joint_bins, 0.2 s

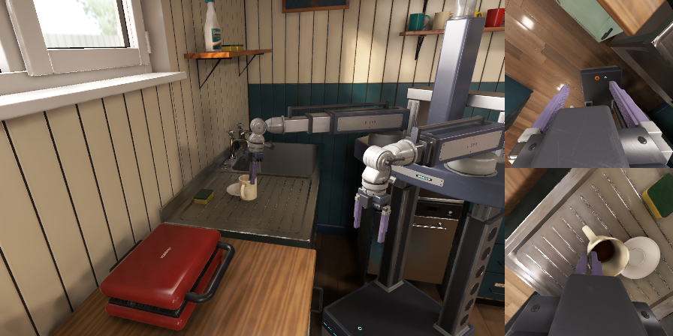R joints 24 66 80 4 -81 -23, 589 -397 1031, 17 0 -99, -3 -100 0, 6. L joints -7 5 14 0 -90 7, 467 118 1028, 0 0 -100, 0 -100 0, 80. Torso joints 777. Camera 1139 614 1564, -45 -81 -38, -87 49 -4

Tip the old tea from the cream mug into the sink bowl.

142 123 123 128 128 126 0 128 128 128 128 128 128 255 128
